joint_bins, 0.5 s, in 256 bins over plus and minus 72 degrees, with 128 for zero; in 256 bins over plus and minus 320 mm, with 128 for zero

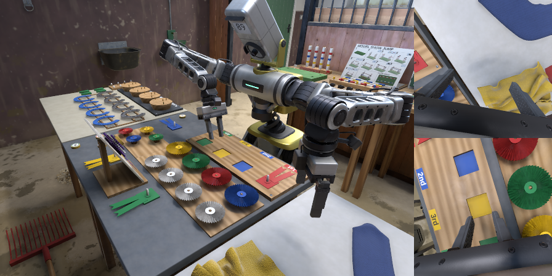R joints 116 25 -108 125 -77 53 10, 312 14 85, 3 33 -94, 100 -9 0, 36. L joints 134 75 -125 86 -80 99 -31, 410 480 141, 0 0 -100, 64 77 0, 110. Torso joints 313. Base. Camera 893 721 537, -54 -71 -45, -80 60 0

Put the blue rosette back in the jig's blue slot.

138 170 116 143 132 151 103 84 128 128 128 128 128 128 128 255 128 128 128 128
